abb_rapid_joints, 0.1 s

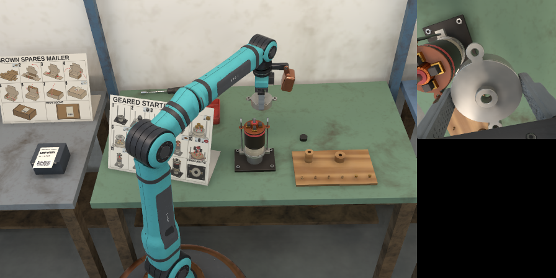R joints 60 -1 92 0 89 55, 355 -506 244, 0 0 -100, 91 -42 0, 80. Base. Camera -961 81 1391, 71 -20 -68, -33 -94 -7
MoveAbsJ [59.9,-1.2,92.3,0.2,88.6,55.1], vmax, fine, tool0;
g_MoveTo 79.6;
Set_base [0.0,0.0,0.0];

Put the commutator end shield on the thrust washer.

MoveAbsJ [61.8,-5.7,93.1,-0.1,92.7,50.7], vmax, fine, tool0;
g_MoveTo 69.5;
Set_base [0.1,0.1,0.0];
